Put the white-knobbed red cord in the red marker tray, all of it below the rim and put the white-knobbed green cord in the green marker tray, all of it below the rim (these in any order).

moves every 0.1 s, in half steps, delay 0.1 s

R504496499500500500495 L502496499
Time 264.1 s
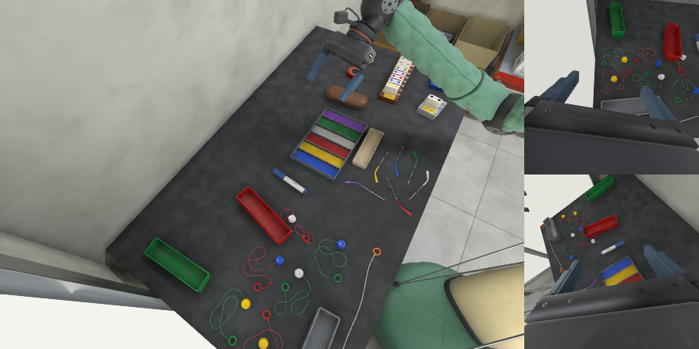C561 R535626384445567450441511580110e670651379 L505654221440563550569509572110e651668166

R500502487
R497512469501504502484
R493526447503508501500 L503498497
R493540428503508501489
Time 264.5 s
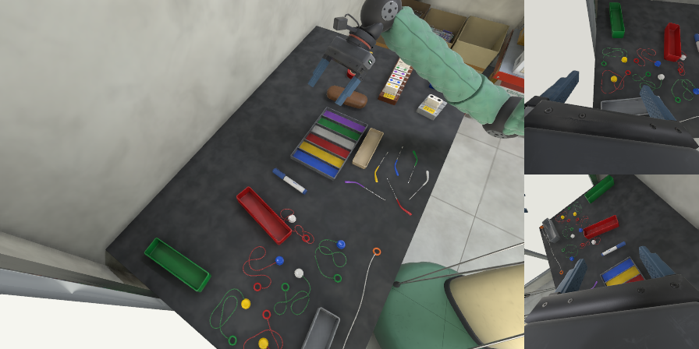C561 R534629378443567452443510582094e671654375 L505653221440563550569509572110e651668166

R493548417503510503500
R494550415503510503489
R494554415503510503500
R493556417503512501489
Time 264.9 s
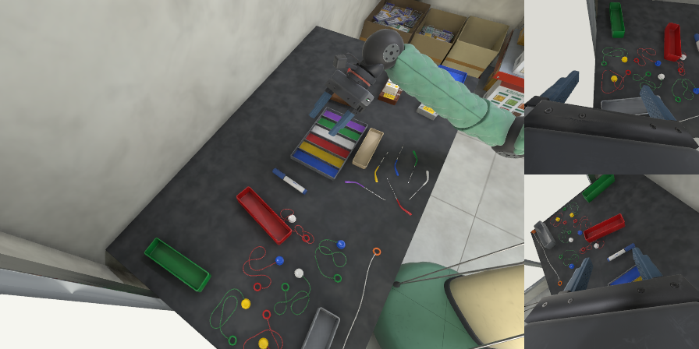C561 R532639362440568458448508585072e675659364 L505654220440563550569509572110e651668166

R493558417503512501500
R493558422505510502490 L502498499
R490562421503510503500
R487564424503510501491
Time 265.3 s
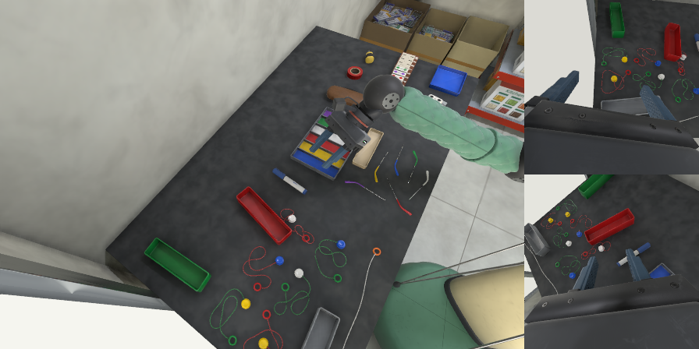C561 R530654344435568465456505590051e679665347 L505654221440563550569509572110e651668166

R485566429503510501500
R481572430503510503500e503516420
R476572441505510502500e497514427
R469572450504510500500e485514431
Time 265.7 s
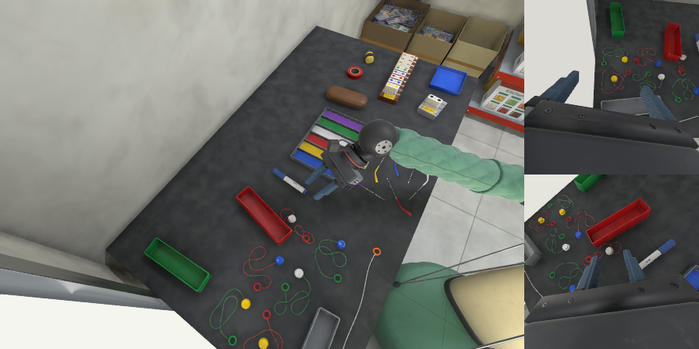C561 R526669328432568472463502593042e682669328 L505654221440563550569509572110e651668166

R470560464503508501500e483510447
R477546477501506502500e482508464
R486524490501504502500
R497506497
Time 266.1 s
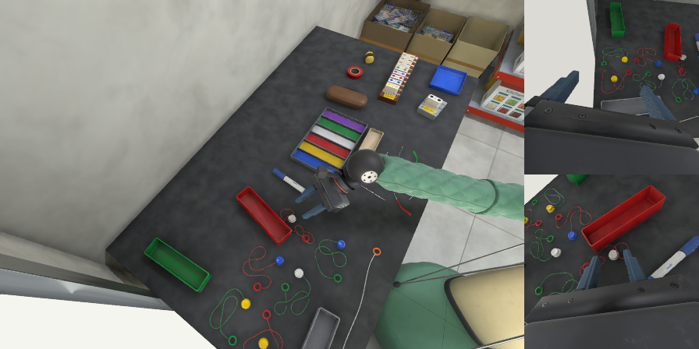C561 R519682321430567476468500595042e680671317 L505654221440563550569509572110e650668166

hold
hold
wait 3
R504494499
hold
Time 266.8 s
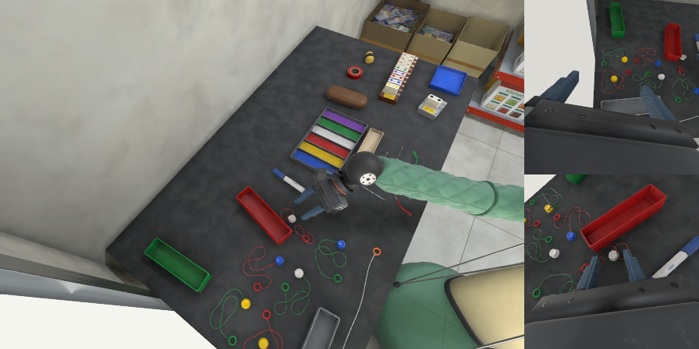C561 R519682321430567477469500595042e680671316 L505654221440563550569509572110e651669166

hold
R499498498
R490512495
R480526492
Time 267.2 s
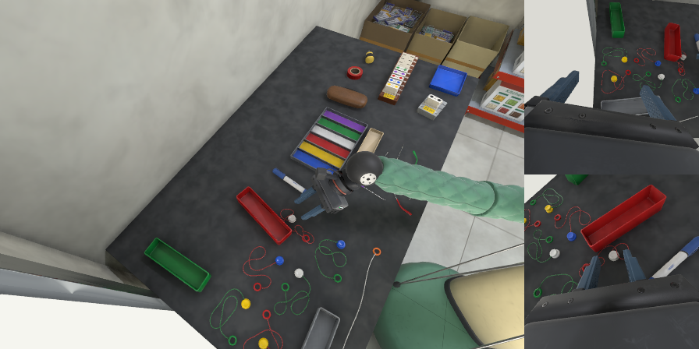C561 R518683321430567477469500595042e679671315 L505654221440563550569509572110e650669166

R475534490
R475538490
R483530494e480504499
R490520497e485502501
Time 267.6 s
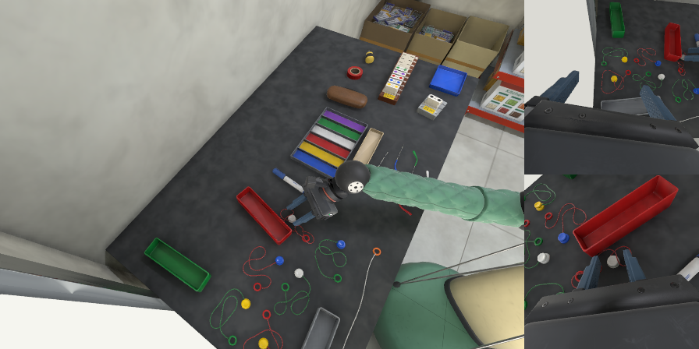C561 R513691319430567477469500595042e675672313 L505654221440563550569509572110e650669166

R497508499e489500500
Re493500498
hold
R502498499500500500467
hold
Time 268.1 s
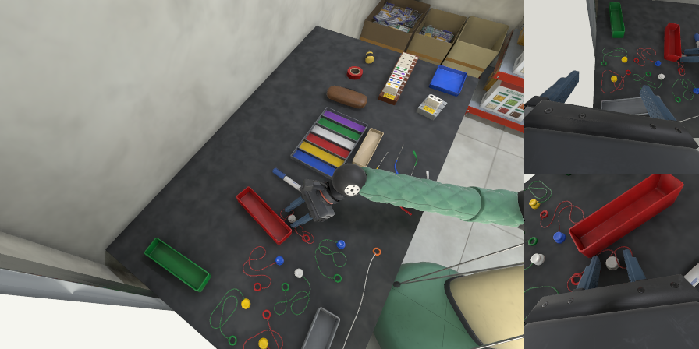C561 R512693319430567477469500595042e674672314 L505654221440563550569509572110e651668166

R502496499
hold
hold
hold
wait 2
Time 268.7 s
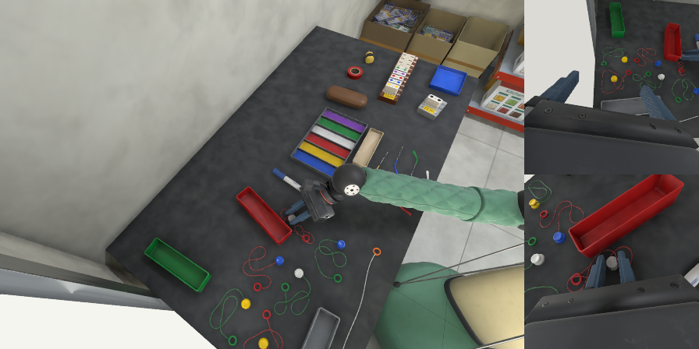C561 R512693319430567477469500595023e674672314 L505654221440563550569509572110e651668166

R505468496500496500500
R507436491500490500500
R513410483501486502500e485500540
R517396477499482503500e483498547
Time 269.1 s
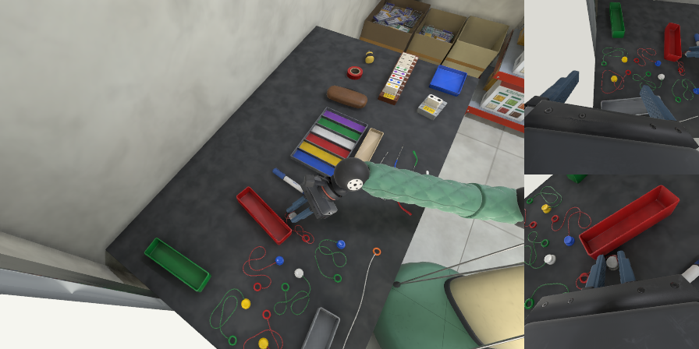C561 R513684318431567474464500593023e673672316 L505654221440563550569509572110e651668166

R522390473499480503500e478498544
R523394470498480501500e474498539
R524394468498482501500e468498540
R522396468497482503500e463498539
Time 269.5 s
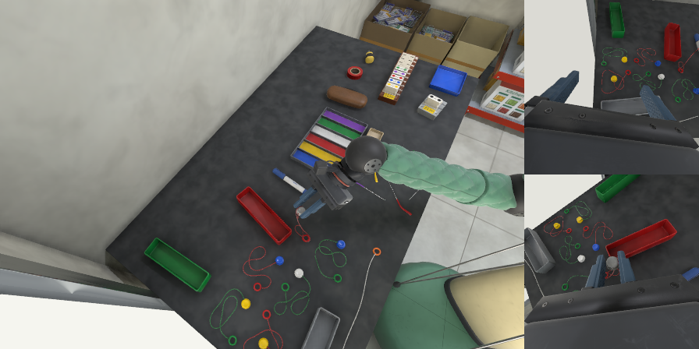C561 R517661312434566464451500587023e671672325 L505654221440563550569509572110e651669166

R524394468497480503500e456498537
R525392470498480501500e446496539
R524394472498482501500e437496538
R519400476499482503500e432496536
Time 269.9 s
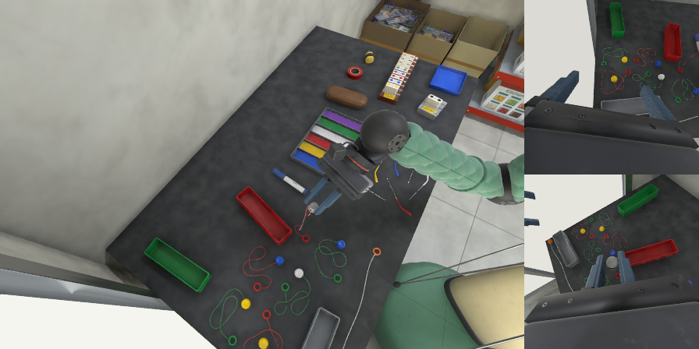C561 R522638306439565454440500580023e663671334 L505654221440563550569509572110e651668166

R514412480499484503500e433494531
R512424485498486501500
R507444491498490501500
R505464496
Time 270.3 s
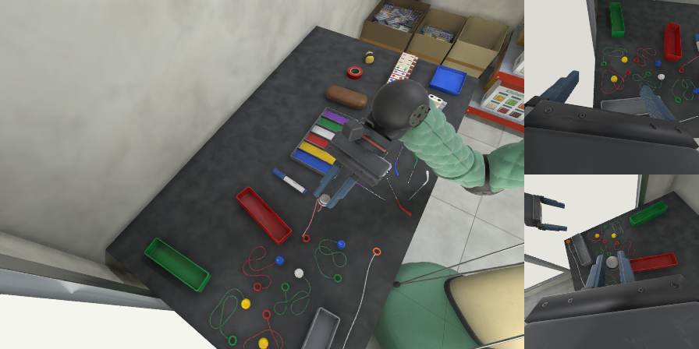C561 R525621302444564447431500573023e650670341 L505654221440563550569509572110e651668166

R504482499500498500500
hold
hold
hold
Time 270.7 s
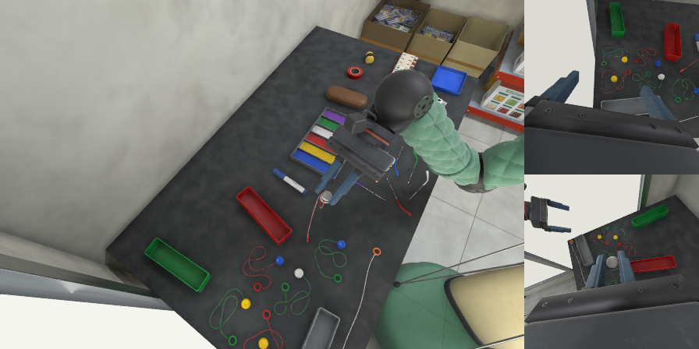C561 R525618302445564446430500572023e646669342 L505654221440563550569509572110e651668166

hold
hold
hold
hold
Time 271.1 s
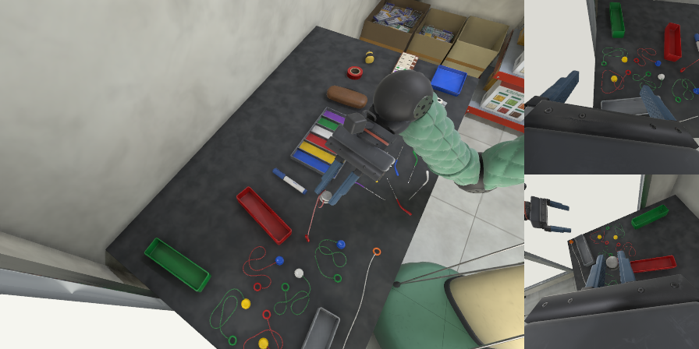C561 R525618302445564446430500572023e646669342 L505654221440563550569509572110e651668166

hold
hold
R503496497
hold
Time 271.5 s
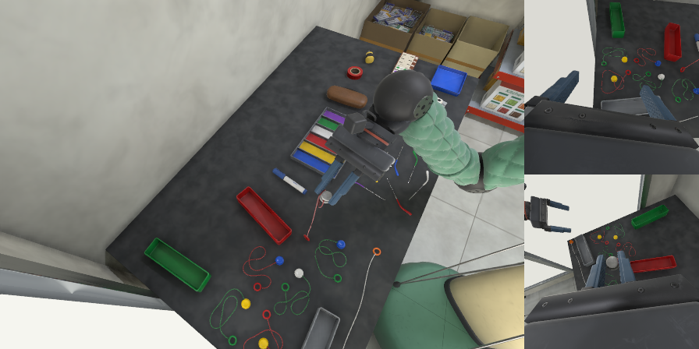C561 R525618302445564446430500572023e646669342 L505654221440563550569509572110e651668166

hold
hold
hold
hold
